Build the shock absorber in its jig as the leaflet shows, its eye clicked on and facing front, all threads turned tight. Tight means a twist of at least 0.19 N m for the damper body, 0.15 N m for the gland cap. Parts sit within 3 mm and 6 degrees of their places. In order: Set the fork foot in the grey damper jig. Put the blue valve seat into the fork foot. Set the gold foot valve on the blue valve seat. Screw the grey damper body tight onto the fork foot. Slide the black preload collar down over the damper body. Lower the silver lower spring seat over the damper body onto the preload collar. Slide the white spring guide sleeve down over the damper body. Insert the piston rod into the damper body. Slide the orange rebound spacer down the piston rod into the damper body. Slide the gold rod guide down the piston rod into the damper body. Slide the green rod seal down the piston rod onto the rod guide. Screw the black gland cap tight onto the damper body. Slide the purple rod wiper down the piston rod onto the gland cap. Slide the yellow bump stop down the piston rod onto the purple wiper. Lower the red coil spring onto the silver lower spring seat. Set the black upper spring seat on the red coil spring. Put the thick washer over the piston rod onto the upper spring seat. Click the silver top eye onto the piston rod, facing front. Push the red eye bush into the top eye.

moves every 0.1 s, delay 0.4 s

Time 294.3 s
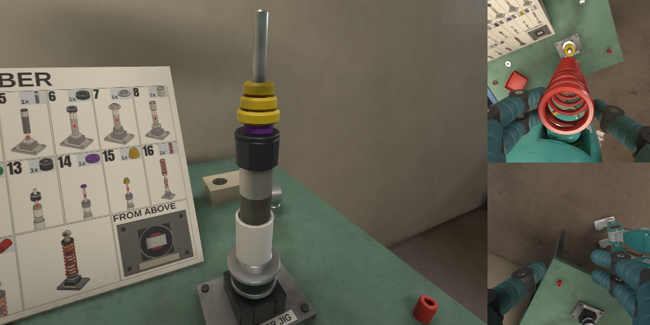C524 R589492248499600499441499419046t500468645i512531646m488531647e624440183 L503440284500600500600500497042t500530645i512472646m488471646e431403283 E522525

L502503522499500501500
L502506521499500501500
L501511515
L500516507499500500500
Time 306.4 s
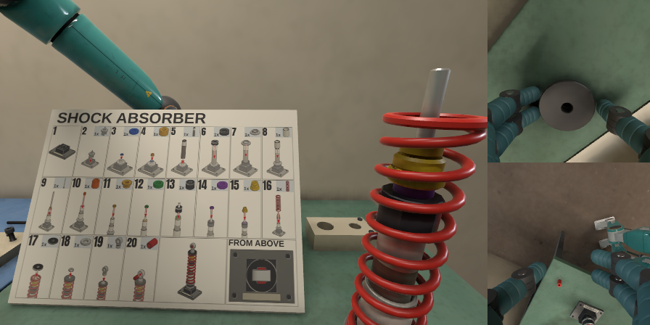C516 R590495209499600500413499451046t500468645i512531646m488531647e595444136 L457568375500600500566500425056t500536645i512464646m488464646e419461332 E546517

Lt500490498i500507499m500508499
Lt500486497i500510498m500511498
Li500510498
Lt500486497i500511498m500512498
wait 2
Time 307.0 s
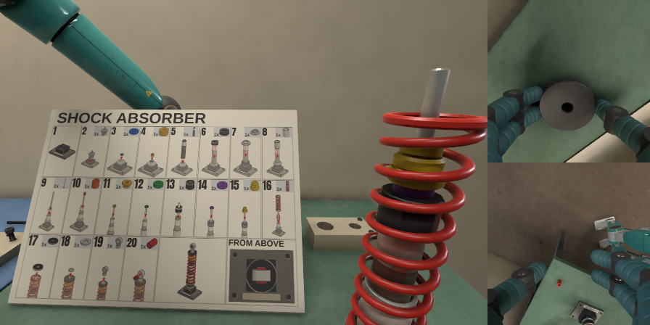C516 R590495209499600500413499451046t500468645i512531646m488531647e595444136 L457568375500600500566500425052t500534645i512466647m488465647e419461332 E546517

L500493500m500511498
L501484500
L502470499
L502459496
L502450494
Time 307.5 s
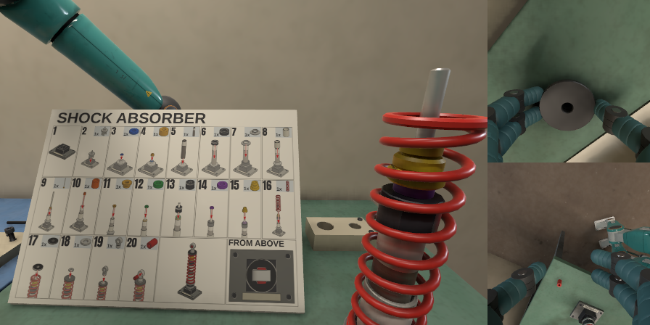C516 R590495209499600500413499451046t500468645i512531646m488531647e595444136 L457568375500600500566500425050t500534645i512467646m488466647e419461332 E546517

L503447494500500501500
L504445493
L504445493
L503445493
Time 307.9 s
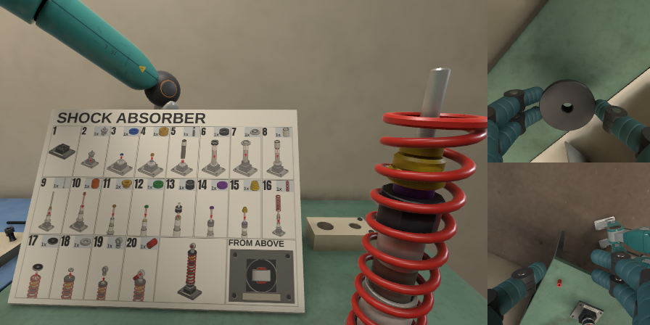C516 R590495209499600500413499451046t500468645i512531646m488531647e595444136 L458553374500600500566500425050t500533645i512467646m488466647e414456329 E546517

L504446493
L505446491
L506447488
L507448484
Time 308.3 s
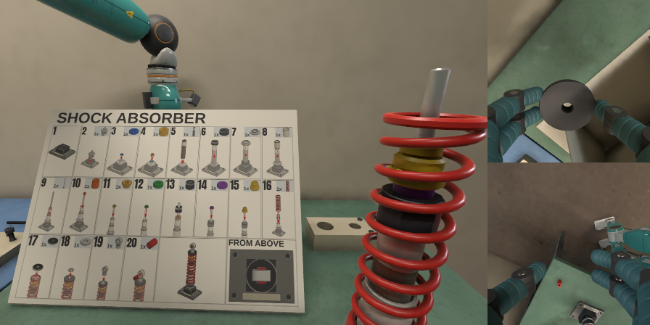C516 R590495209499600500413499451046t500468645i512531646m488531647e595444136 L459529371500600501566501425050t500533645i512467646m488466647e406450323 E546517

L510453479
L514468471
L516485464
L513494470
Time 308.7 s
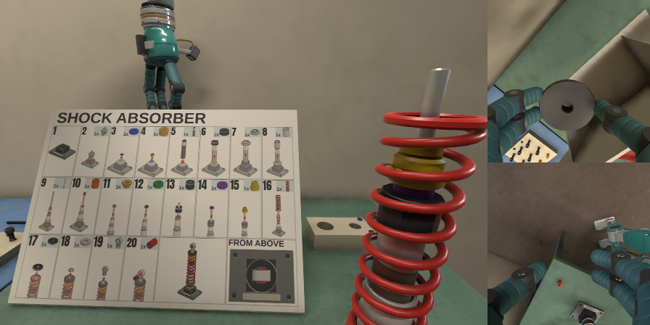C516 R590495209499600500413499451046t500468645i512531646m488531647e595444136 L461508367500600500566500425050t500533645i512467646m488466647e402447320 E546517

L508497482
L504499492
hold
hold
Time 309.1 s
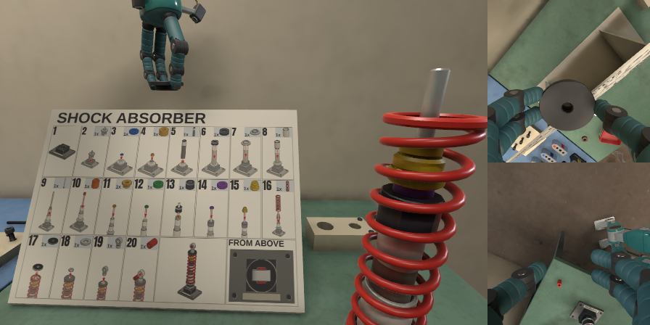C516 R590495209499600500413499451046t500468645i512531646m488531647e595444136 L467494354500600500566500425050t500533645i512467646m488466647e401445319 E546517

L500500500
hold
B501497500
B503491500
B505484501
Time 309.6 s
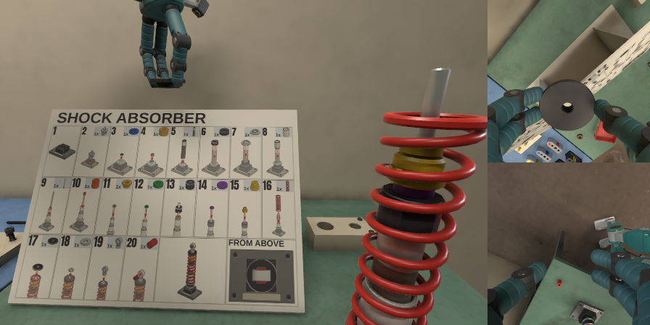C516 R590495209499600500413499451046t500468645i512531646m488531647e595444136 L469493349500600500566500425050t500533645i512467646m488466647e401445319 E546517

B507478501
B508473501
B509470501
B511468501
B511466501
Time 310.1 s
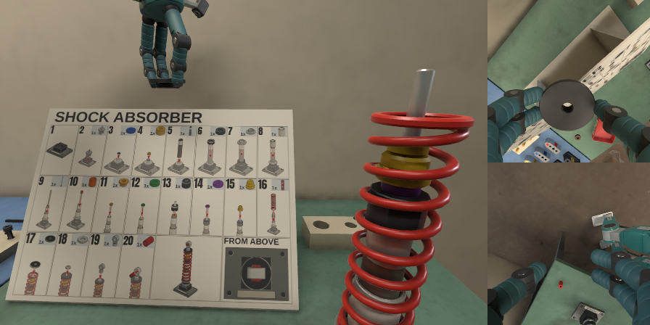C517 R590495209499600500413499451046t500468645i512531646m488531647e596444135 L469493349500600500566500425050t500533645i512467646m488466647e402445318 E546517

B511465501
B511466501
B510469501
B509473501
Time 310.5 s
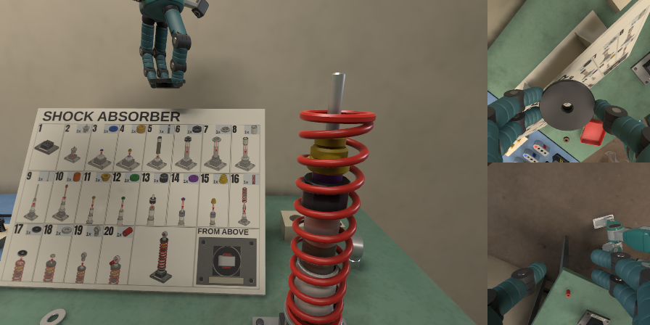C516 R590495209499600500413499451046t500468645i512531646m488531647e595444136 L469493349500600500566500425050t500533645i512467646m488466647e401445319 E546517

B507477501
B506482501
B504488500
B502494500
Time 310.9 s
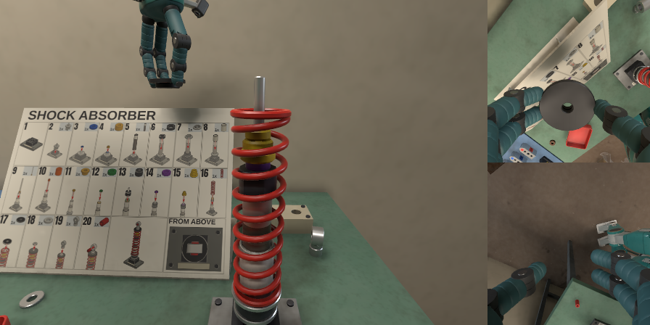C516 R590496209499600500413499451046t500468645i512531646m488531647e595444136 L469493349500600500566500425050t500533645i512467646m488466647e401445319 E546517

hold
hold
hold
hold
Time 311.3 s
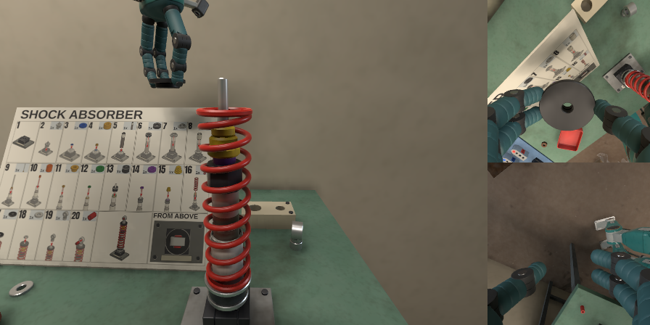C516 R590496209499600500413499451046t500468645i512531646m488531647e595444136 L469493349500600500566500425050t500533645i512467646m488466647e401445319 E546517

hold
hold
hold
L502499495
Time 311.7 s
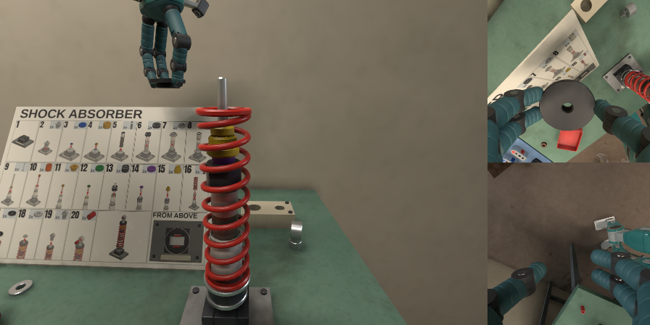C517 R590495209499600500413499451046t500468645i512531646m488531647e595444136 L469493349500600500566500425050t500533645i512467646m488466647e401445318 E546517

L505497489
L509494479
L513492469
L516490462
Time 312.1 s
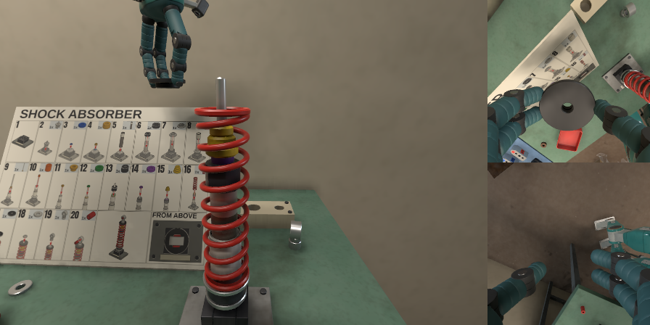C516 R590495209499600500413499451046t500468645i512531646m488531647e595444136 L469493349500600500566500425050t500533645i512467646m488466647e401445319 E546517

L518488458
L519488456
L519489455
L519492455
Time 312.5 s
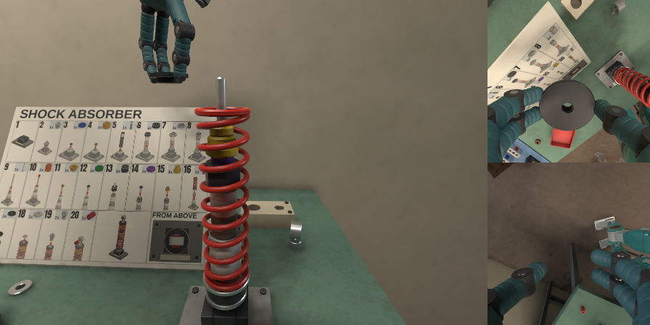C516 R590495209499600500413499451046t500468645i512531646m488531647e595444136 L472491341500600500566500425050t500533645i512467646m488466647e402444319 E546517

L519496456e521487506
L518500460
L515504467
L509509479
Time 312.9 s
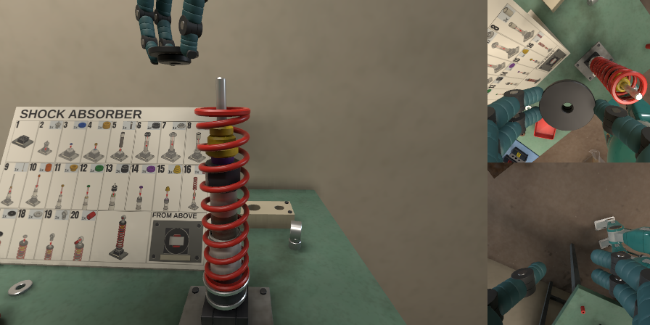C516 R590495209499600500413499451046t500468645i512531646m488531647e595444136 L481486321500600501566501425050t500533645i512467646m488466647e407441321 E546517

L504509491
L500506498
hold
L500500500
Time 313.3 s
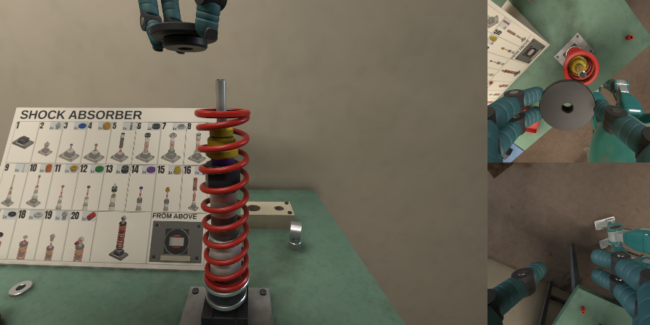C516 R590496209499600500413499451046t500468645i512531646m488531647e595444136 L488486304499600501566501425050t500533645i512467646m488466647e416437324 E546517

hold
hold
L503500503
L506501505
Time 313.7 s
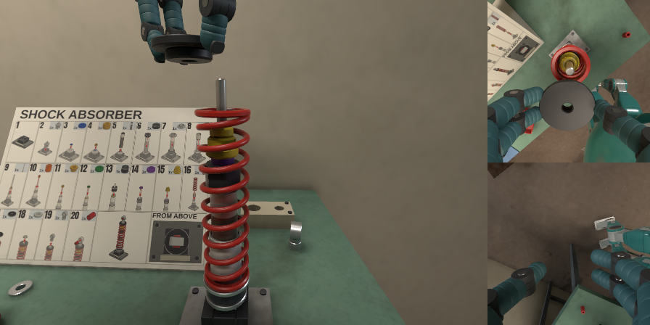C516 R590496209499600500413499451046t500468645i512531646m488531647e595444136 L489488302500600500566500425050t500533645i512467646m488466647e418437324 E546517

L510502508
L513503511499500500500
L512504510
L508504506
L503505502
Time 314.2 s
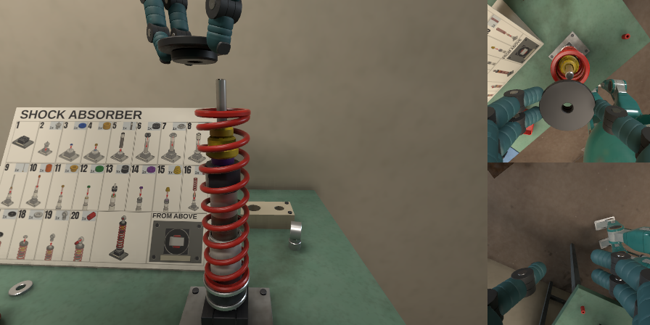C516 R590496209499600500413499451046t500468645i512531646m488531647e595444136 L490489303500600500566500425050t500533645i512467646m488466647e419437325 E546517

L501506501
L500506500
L500505500
hold
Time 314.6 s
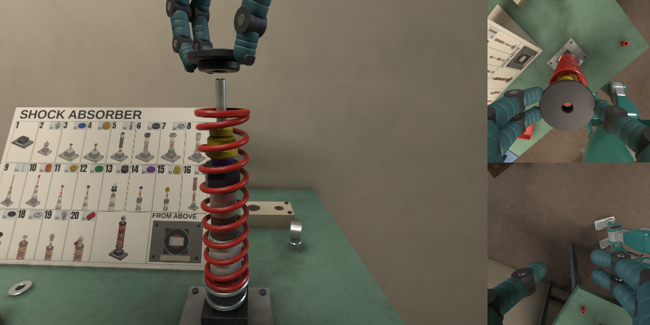C517 R590496209499600500413499451046t500468645i512531646m488531647e595444136 L495490306500600499566499425050t500533645i512467646m488466647e423437326 E546517

hold
hold
L500503500t500489498i500509498m500510498
L500507500t500491499i500508499m500508499
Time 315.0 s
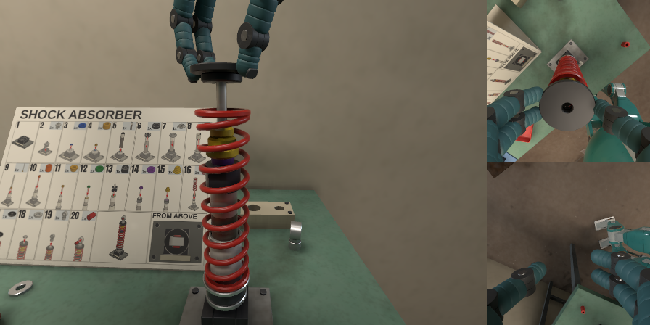C516 R590496209499600500413499451046t500468645i512531646m488531647e595444136 L495493307500600499566499425050t500533645i512467646m488466647e423438327 E546517

L499512500500501501500t500492499i500507499e501501500
L499515499t500492499i500506499m500507499
L499513499t500493499i500505499m500506499
L500508500
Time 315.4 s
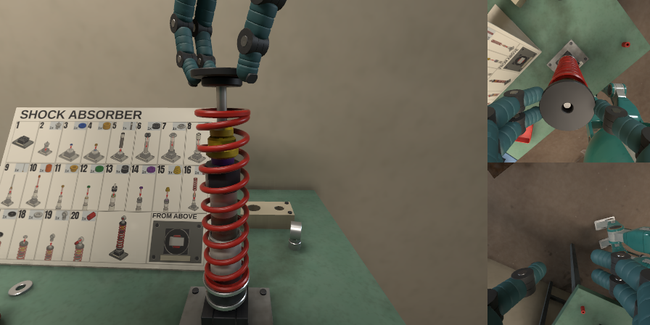C516 R590496209499600500413499451046t500468645i512531646m488531647e595444136 L495494307500600499566500425050t500534645i512467646m488466647e423438327 E546517

L500504500m500505499
Lt500493499i500504500
hold
Lt500494499
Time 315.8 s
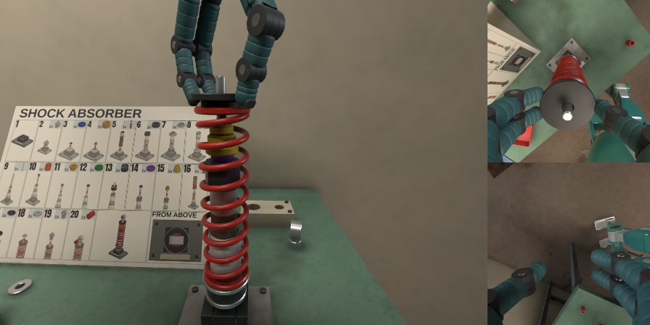C516 R590495209499600500413499451046t500468645i512531646m488531647e595444136 L495499307499600499565500424051t500534646i512467646m488466647e423439327 E546517

Lm500505499
Lt500501501i500498501m500499501
L500500500t500516504i500486503m500487503
Lt500528503i500469502m500469502
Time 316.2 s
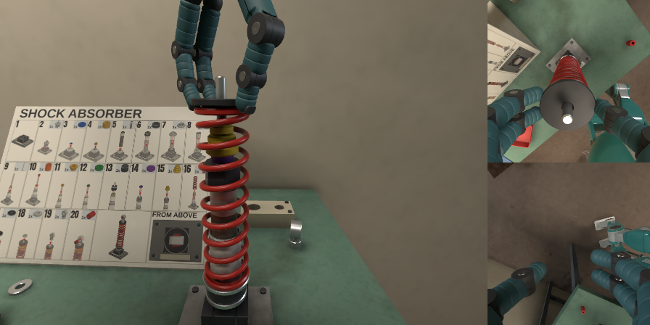C516 R590495209499600500413499451046t500468645i512531646m488531647e595444136 L495500307499600499565500424051t500534646i512466647m488466647e423439328 E546517

Lt500535499i500465499m500466499
Lt500526496i500477497m500477497
Li500486497m500487497
Lt500506498
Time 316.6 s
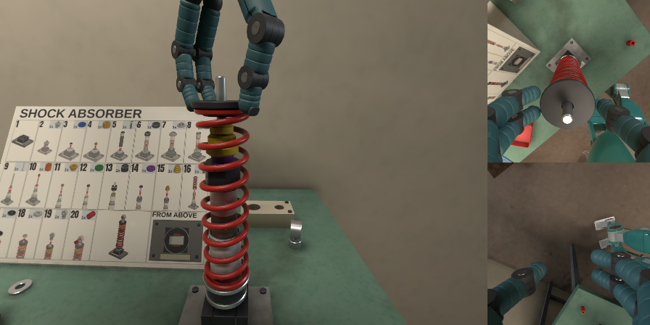C516 R590495209499600500413499451046t500468645i512531646m488531647e595444136 L495500307499600499565500424067t500543649i512459649m488459649e423439328 E546517

Lt500502499m500496499
Lt500502500
L500499500t500495500i500504500m500504500
L500494500t500488500i500512500m500512500
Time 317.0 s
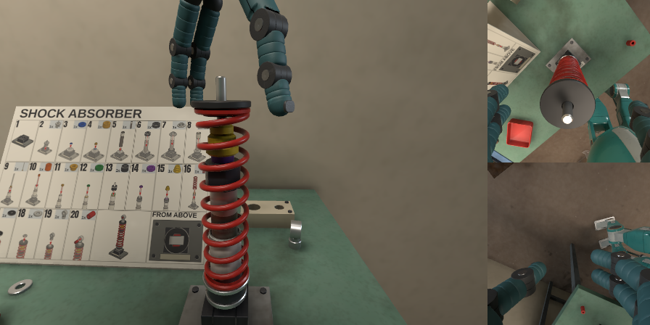C516 R590495209499600500413499451046t500468645i512531646m488531647e595444136 L495500307499600499565500424126t500573646i512428647m488429647e423439328 E546517

L500486500m500512500
L500473501t500490499i500510499m500511499
L499462501500499500500t500493500i500510500m500511500
L492459502500497500500t500494500i500511500m500512500e492489492
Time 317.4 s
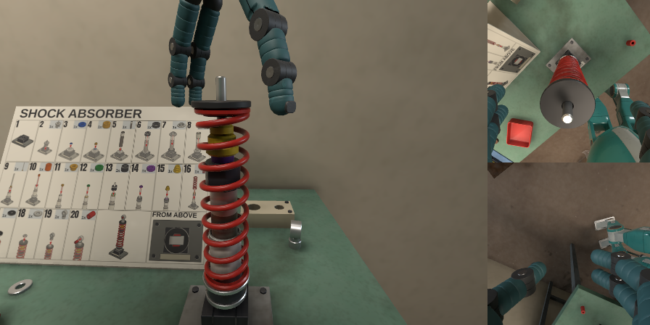C516 R590495209499600500413499451046t500468645i512531646m488531647e595444136 L495499307499600499565500424126t500572646i512428647m488429647e423439328 E546517

L483462503500493500500t500495500i500512500m500513500
L472470504500488500500t500494500i500511500m500512497
L464479506500484501500t500493500i500511495m500512491
L460487507500482501500t500492500i500512490m500513485
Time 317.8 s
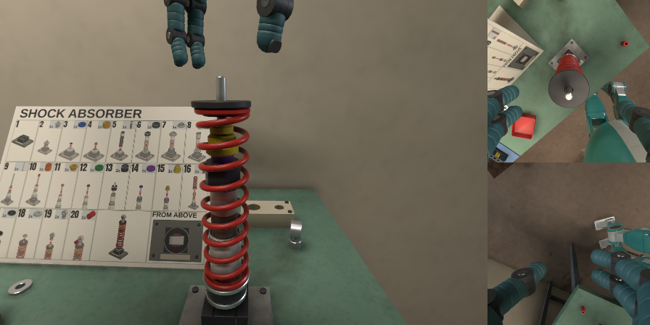C516 R590495209499600500413499451046t500468645i512531646m488531647e595444136 L494486307499600499566500425098t500559646i512443647m488445647e423436326 E546517

L459495507500482500500t500491499i500513485m500511488
L459508506500482500500t500491495i500511488m500504493
L459519506501482501500t500491491i500503493m500503497
L461530506500483501500t500490488i500503498m500502499
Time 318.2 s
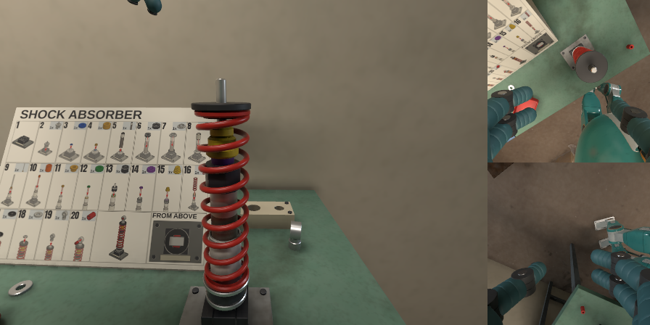C516 R590496209499600500413499451046t500468645i512531646m488531647e595444136 L481474309500600499579500439075t500552646i512458644m488461641e412436322 E546517

L464536506500484501500t500489489m500499500e462527472
L467541505500486501500t500494499i500504499m500501499e466527470
L470543504501487500500t500504504i500501500m500501500e471523467
L471544504501487500500t500501499e473519464
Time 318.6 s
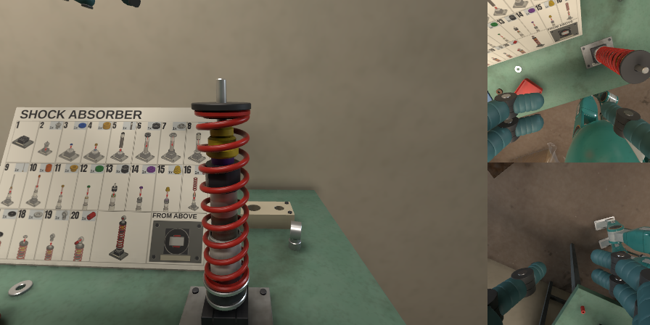C516 R590496209499600500413499451046t500468645i512531646m488531647e595444136 L463480312500600499593500463054t500540640i512469631m488469631e395445313 E546517

L472542504501488500500t500498494m500501500e477515464
L477535503500490500500t500495494e484515472
L482527503500492500500t500499499i500501500m500502500e491533484
L485524503501494500500t500499500i500503499m500503499e496549490
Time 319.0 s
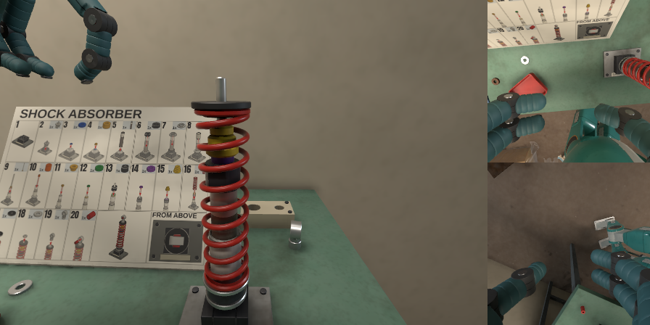C517 R590495209499600500413499451046t500468645i512531646m488531647e595444136 L449498314500600499599500484047t500535636i512472630m488470631e379456300 E546517

L486524503501494500500t500499499i500499500m500499500e496530486
L485523502500493501500i500499500m500499500e492488479
L484524501500493501500e492459476
L485524502501494500500e497453479
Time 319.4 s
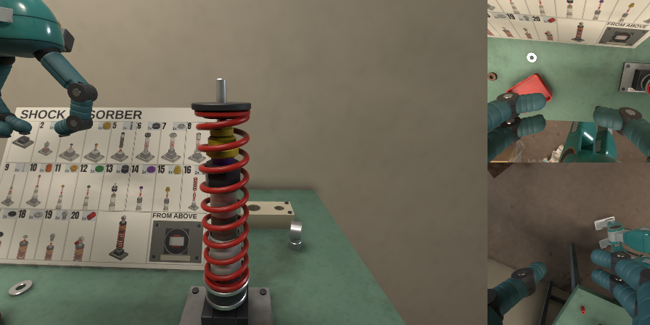C516 R590496209499600500413499451046t500468645i512531646m488531647e595444136 L439513316500600499600500498043t500532631i512472631m488472631e372465288 E546517

L481529503501492500500e502456484
L475538504500489500500e504464490
L472543505500488500500e507470498
L472544504501488500500e511473508
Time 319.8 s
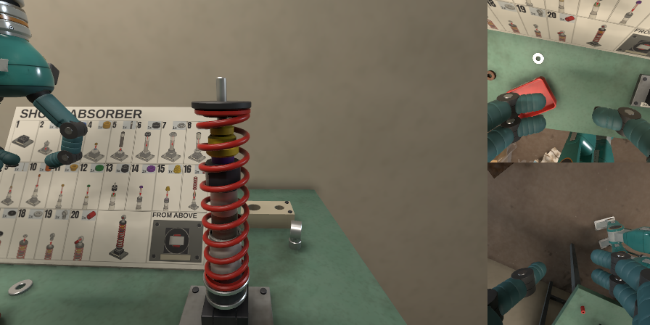C516 R590495209499600500413499451046t500468645i512531646m488531647e595444136 L433524317500600499600500508042t500530629i512472630m488471630e369465279 E546517

L475543504501489500500e514476520
L480540504501490500500e515483528
L487533502500494500500e514492528
L495523501e511497523
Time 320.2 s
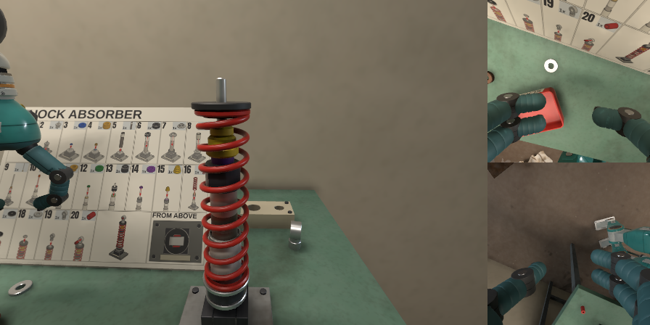C516 R590495209499600500413499451046t500468645i512531646m488531647e595444136 L422541319500600499597501524042t500530629i512471630m488471630e371449275 E546517

L499512500e507498514
Le503498505
hold
hold
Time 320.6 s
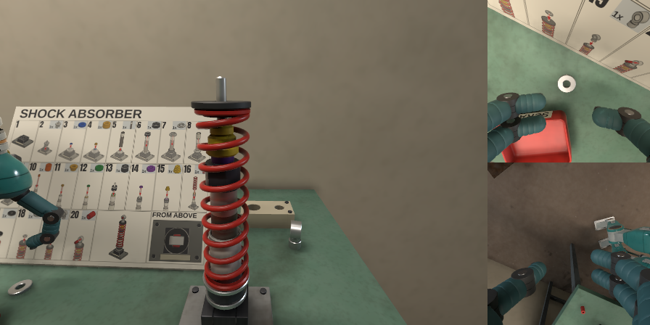C517 R590495209499600500413499451046t500468645i512531646m488531647e595444136 L414557319500600499594501535042t500530629i512471630m488471630e377441286 E546517

L501500501
L501504501
L500508501
L499516501
L499522501501499499500
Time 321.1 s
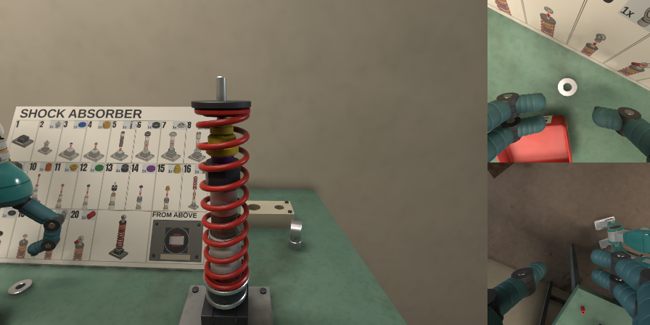C516 R590495209499600500413499451046t500468645i512531646m488531647e595444136 L414559319500600499594500535042t500530629i512471630m488471630e379441290 E546517

L500525502
L500523502e513509526
L499517501
L499511500
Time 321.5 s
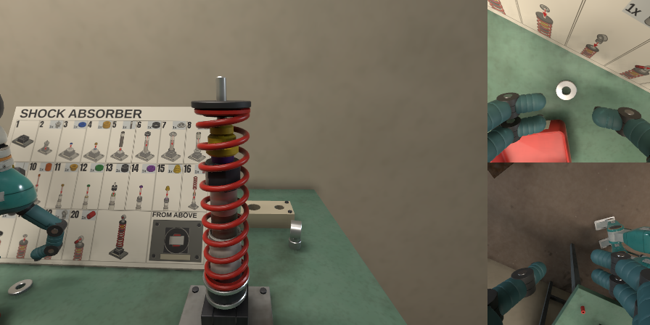C516 R590495209499600500413499451046t500468645i512531646m488531647e595444136 L414562320500600500594500535042t500530629i512471630m488471630e380442294 E546517

L500506500
hold
Li500499501
Lm500499501
